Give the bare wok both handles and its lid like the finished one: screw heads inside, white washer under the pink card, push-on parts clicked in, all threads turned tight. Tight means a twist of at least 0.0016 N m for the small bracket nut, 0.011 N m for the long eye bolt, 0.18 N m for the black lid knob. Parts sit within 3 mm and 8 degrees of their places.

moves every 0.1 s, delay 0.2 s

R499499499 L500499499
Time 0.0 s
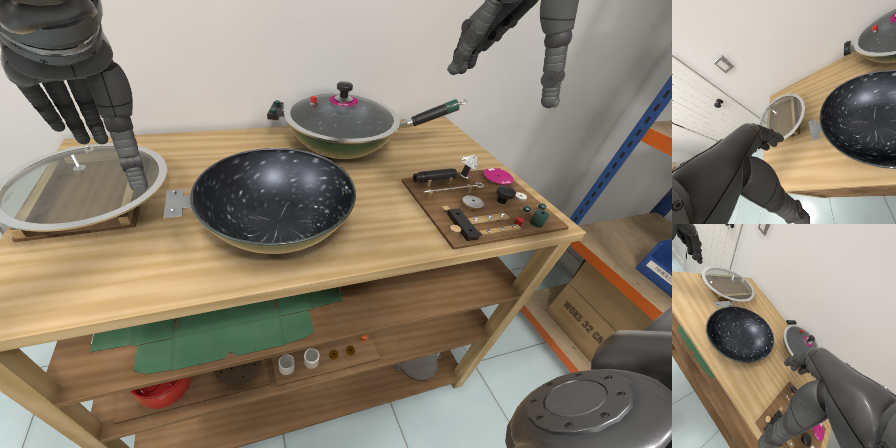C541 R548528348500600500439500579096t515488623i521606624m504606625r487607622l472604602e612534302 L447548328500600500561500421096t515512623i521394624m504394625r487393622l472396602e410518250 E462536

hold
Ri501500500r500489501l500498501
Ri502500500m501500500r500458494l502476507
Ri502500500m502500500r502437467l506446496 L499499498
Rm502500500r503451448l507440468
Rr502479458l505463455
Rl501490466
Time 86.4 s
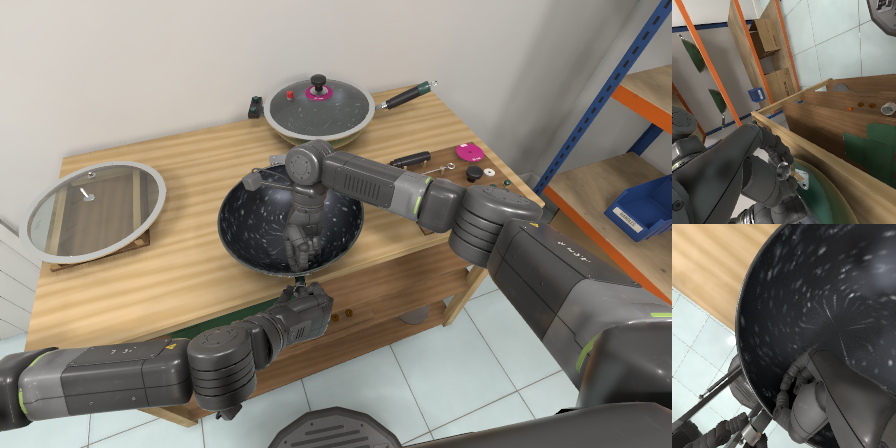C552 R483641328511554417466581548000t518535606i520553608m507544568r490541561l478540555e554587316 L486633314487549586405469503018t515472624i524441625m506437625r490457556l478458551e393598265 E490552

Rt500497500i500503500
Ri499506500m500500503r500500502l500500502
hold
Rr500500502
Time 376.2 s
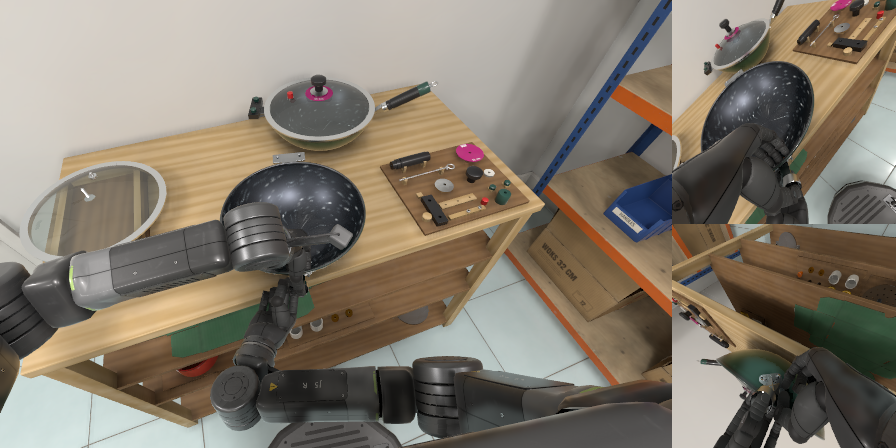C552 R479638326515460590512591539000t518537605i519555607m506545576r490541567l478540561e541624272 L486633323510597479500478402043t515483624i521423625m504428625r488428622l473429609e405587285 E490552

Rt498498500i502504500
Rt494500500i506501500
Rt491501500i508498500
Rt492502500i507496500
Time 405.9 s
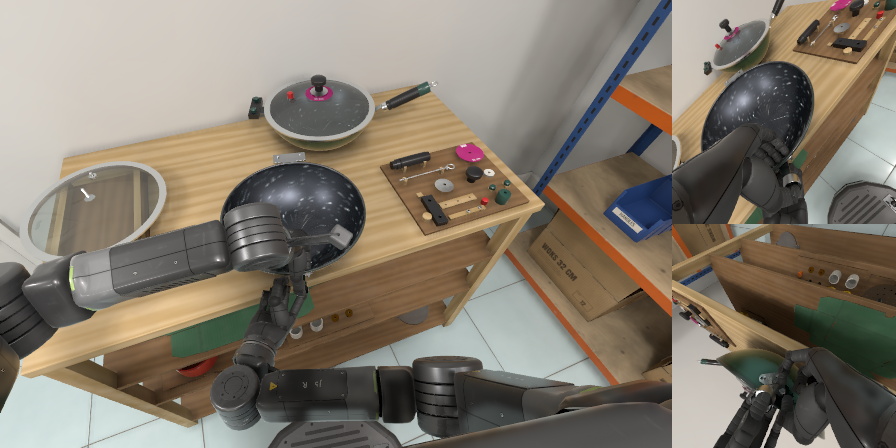C552 R479638327515460590512591539000t509535605i527556607m507544576r490541567l478540560e541624272 L486633323511597479499478402042t515483624i521423625m504428625r488428622l473429609e405587285 E490552

Rt504504500i496495499
Ri497497499
Rt503502499
Ri498497498
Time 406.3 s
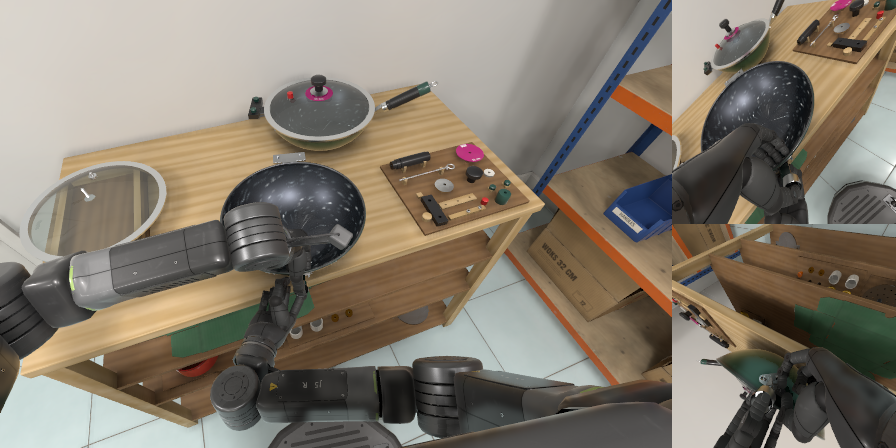C552 R479638326515460590512591539000t512538606i524553608m507544576r490541567l478540560e541624272 L486633323510597479499478402043t515483624i521423625m504428625r488428622l473429609e405587285 E490552

Rt503502498i497498498
Rt504502498
Rt504502499i497497498
Rt504502499i498497498
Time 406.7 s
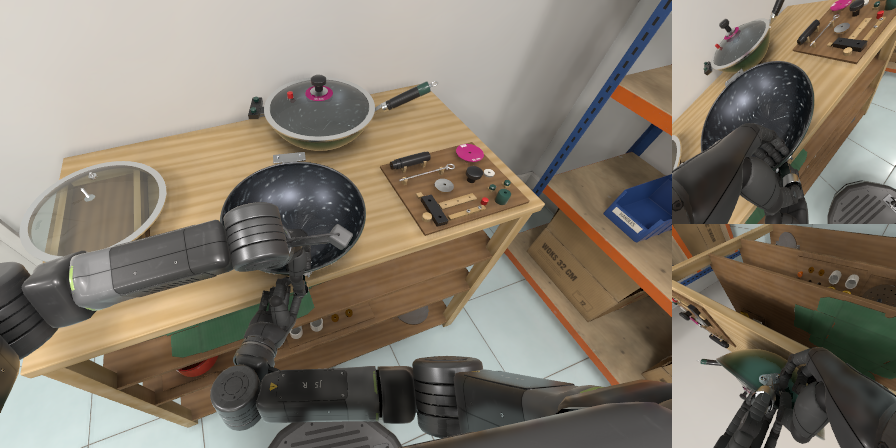C552 R479638327515460590512591539000t514537606i522554608m507544576r490541567l478540560e541624272 L486633323510597479500478402043t515483624i521423625m504428625r488428622l473429609e405587285 E490552

hold
Rt502500500i499500500
Rt501498499i499502499
Rt501497499i499505499
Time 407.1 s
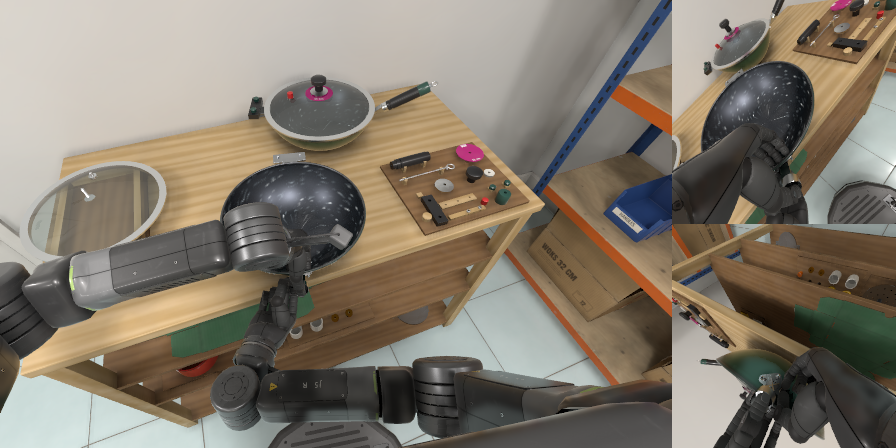C552 R479638326515460590512591539000t518536606i519555608m507544576r490541567l478540560e541624272 L486633323510597479500478402043t515483624i521423625m504428625r488428622l473429609e405587285 E490552

Rt500497500i501504500
Rt496499500i503502500
Rt493500500i507499500
Rt491502500i508497500
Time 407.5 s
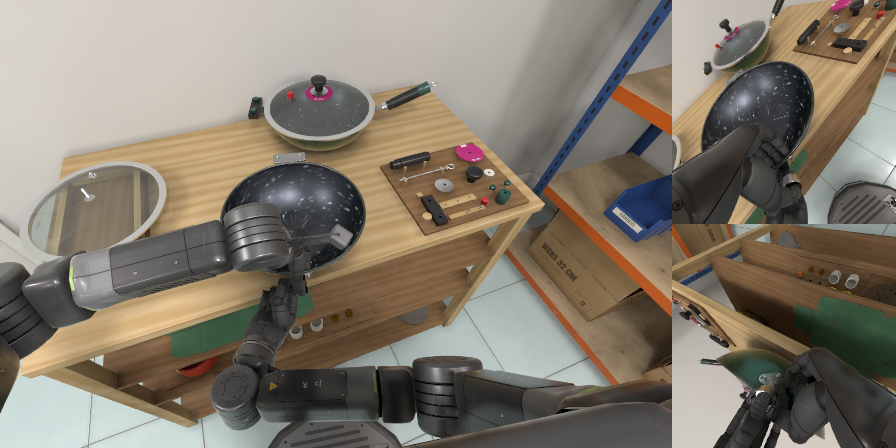C552 R479637327515460590512591539003t518534605i519559607m507544576r490541567l478540560e541624272 L486633323510597479499478402042t515483624i521423625m504428625r488428622l473429609e405587285 E490552

Ri505496500
Rt498503500i500495499
Rt503505500i497495499
Rt504506499i496495499
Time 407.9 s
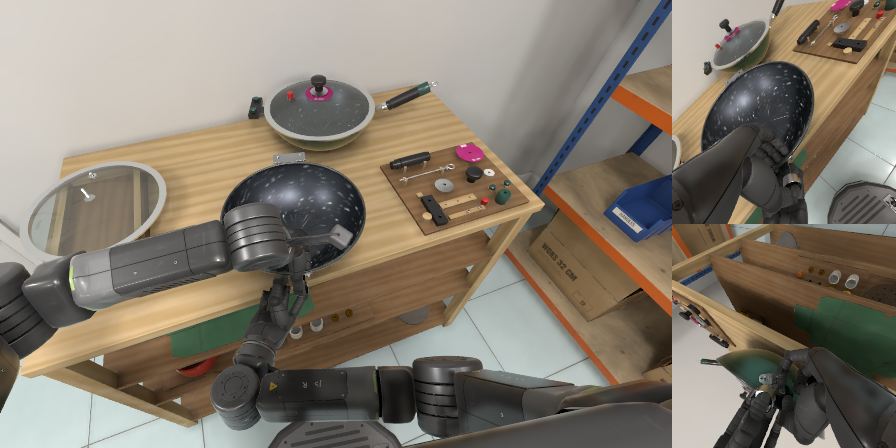C552 R479638327515460590512591539000t509535605i527556607m507544576r490541567l478540560e541624272 L486633323511597479499478402042t515483624i521423625m504428625r488428622l473429609e405587285 E490552

Rt504503500
Rt503502499
Rt503502499i498497498
Rt503502498i497497498
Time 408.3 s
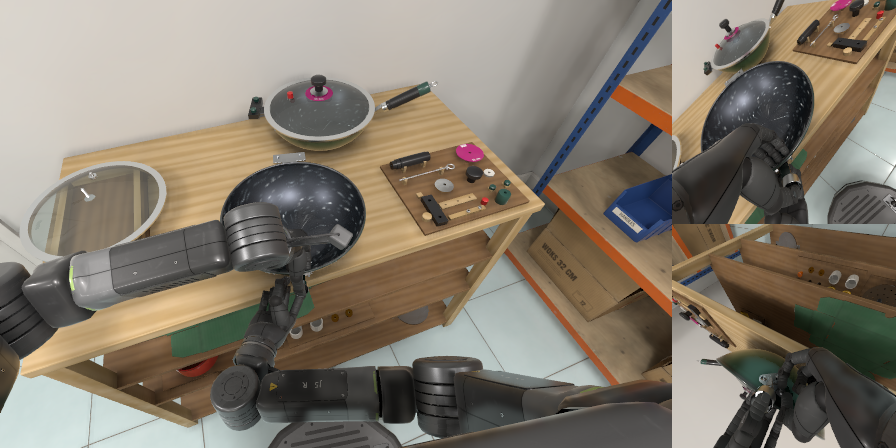C552 R479638327515460590512591539000t512538606i524553608m507544576r490541567l478540560e541624272 L486633323510597479499478402043t515483624i521423625m504428625r488428622l473429609e405587285 E490552

Rt504502498i497498498
Rt504502498i497497498
Rt504502499i498497498
hold
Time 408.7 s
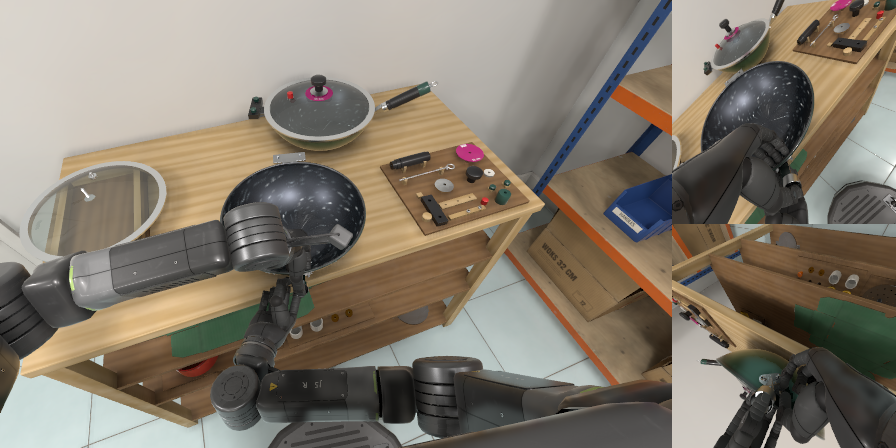C552 R479638327515460590512591539000t515537606i521555608m507544576r490541567l478540560e541624272 L486633323510597479500478402043t515483624i521423625m504428625r488428622l473429609e405587285 E490552

Rt503503498
Rt501499500i499501500
Rt502498499i499504499
Rt501497499i499505499
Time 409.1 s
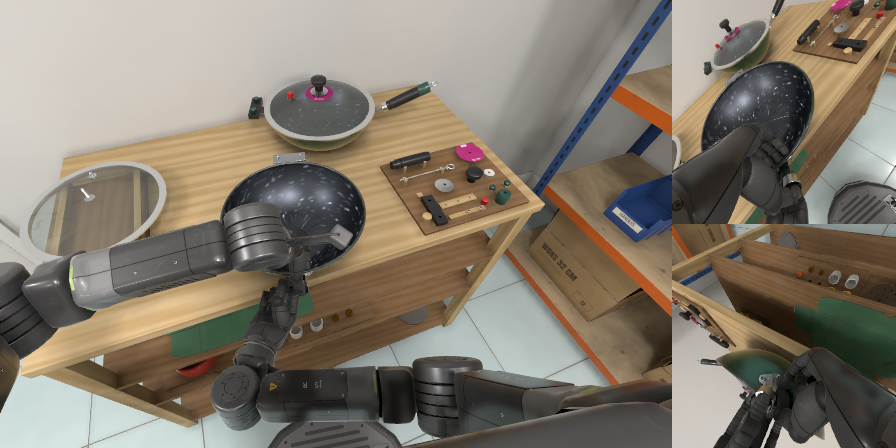C552 R479638326515460590512591539000t518536606i519555608m507544576r490541567l478540560e541624272 L486633323510597479500478402043t515483624i521423625m504428625r488428622l473429609e405587285 E490552

Rt498498500i502503500
Rt494499500i506500500
Rt491501500i508497500
Rt492502500
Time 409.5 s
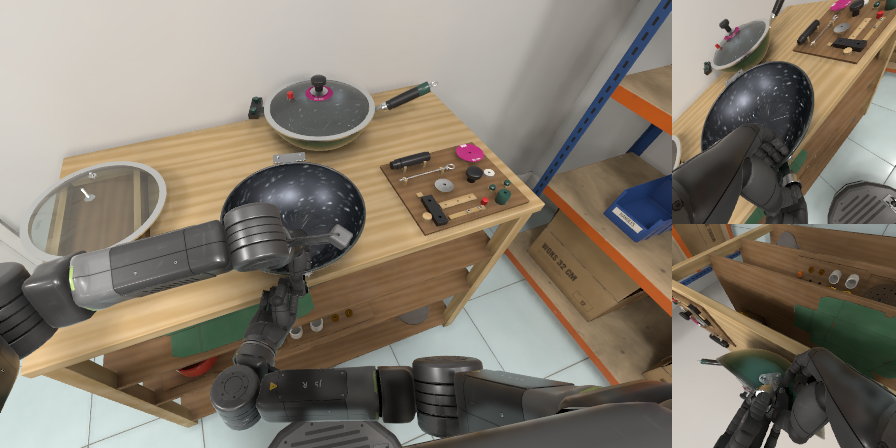C552 R479637327515460590512591539003t517534605i520559607m507544576r490541567l478540560e541624272 L486633323510597479499478402043t515483624i521423625m504428625r488428622l473429609e405587285 E490552

Rt496503501i502496500
Rt501504500i498495499
Rt504505499i497494499
Rt505504499i497496499
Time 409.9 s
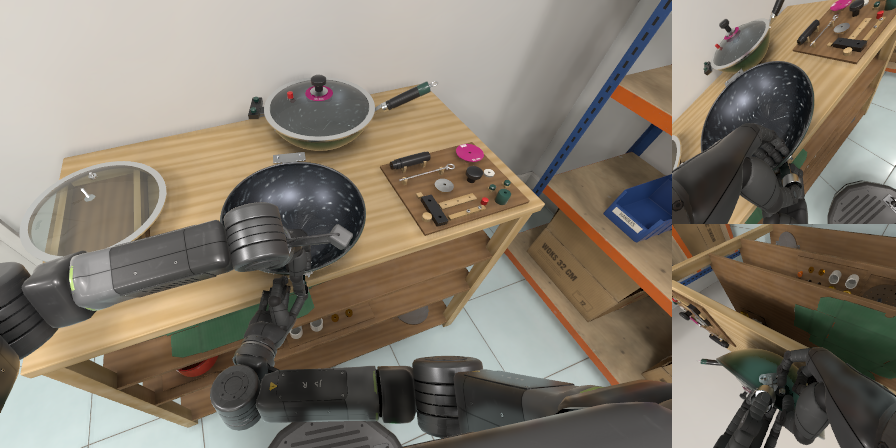C552 R479638327515460590512591539000t509537606i526554607m507544576r490541567l478540560e541624272 L486633323511597479499478402043t515483624i521423625m504428625r488428622l473429609e405587285 E490552

hold
Rt503502499i497497498
Rt503502498i497497498
Rt504502498
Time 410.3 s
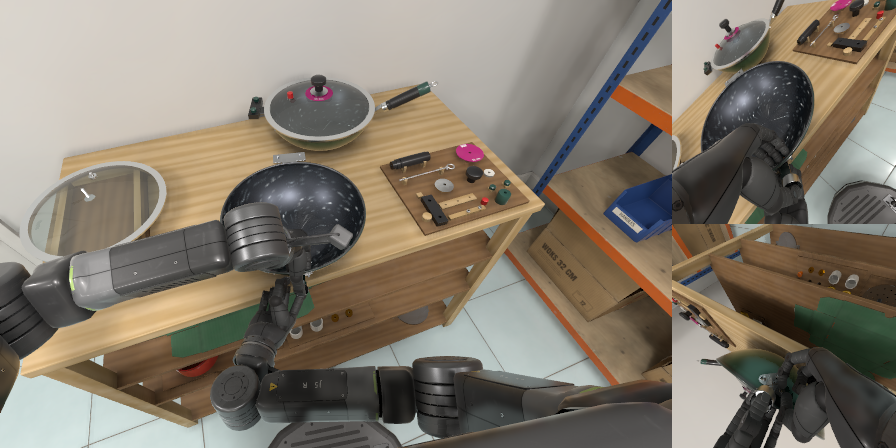C552 R479638327515460590512591539000t513538606i524553608m507544576r490541567l478540560e541624272 L486633323511597479499479402043t515483624i521423625m504428625r488428622l473429609e405587285 E490552

Ri497498498
Rt504502499i497497498
hold
Rt503503499i499497498
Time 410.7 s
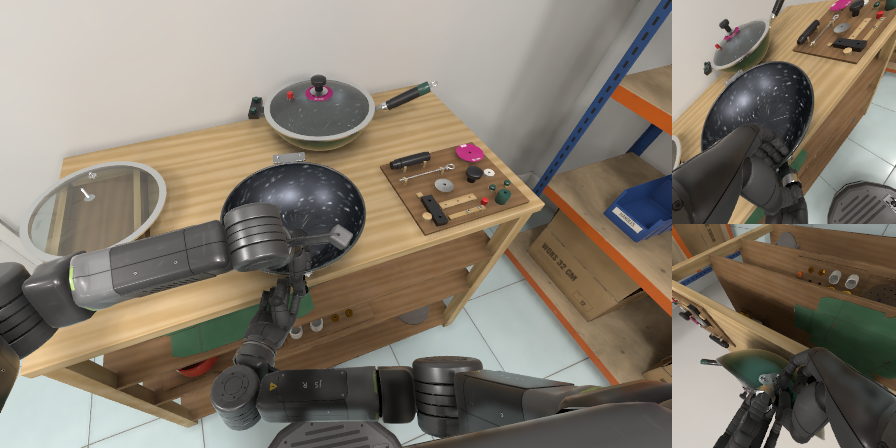C552 R479638327515460590512591539000t515537606i521555608m507544576r490541567l478540560e541624272 L486633323511597479499479402043t515483624i521423625m504428625r488428622l473429609e405587285 E490552

Rt502499500i499500500
Rt502498499i500503499
Rt501497499i499505499
Rt499497500i501504500
